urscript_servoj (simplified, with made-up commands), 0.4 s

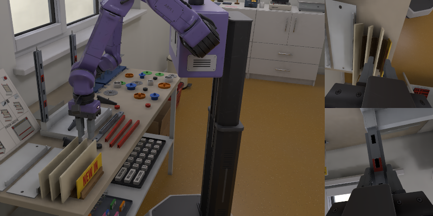R joints 123 -10 8 116 -125 -65 12, 557 -235 937, 81 -32 -50, 37 93 0, 36. L joints 136 12 -5 110 -4 -29 -104, 458 314 926, 0 0 -100, -94 35 0, 26. Torso joints 824. Base. Camera 315 1416 1521, -9 -91 -41, -100 9 3
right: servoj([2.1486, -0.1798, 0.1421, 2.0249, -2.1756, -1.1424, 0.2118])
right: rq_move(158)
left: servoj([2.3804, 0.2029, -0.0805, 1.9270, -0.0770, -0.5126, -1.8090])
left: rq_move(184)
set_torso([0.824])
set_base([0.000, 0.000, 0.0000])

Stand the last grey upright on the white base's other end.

right: servoj([2.1219, -0.1841, 0.1382, 2.0085, -2.1762, -1.1500, 0.2214])
right: rq_move(186)
set_base([0.000, 0.000, 0.0001])
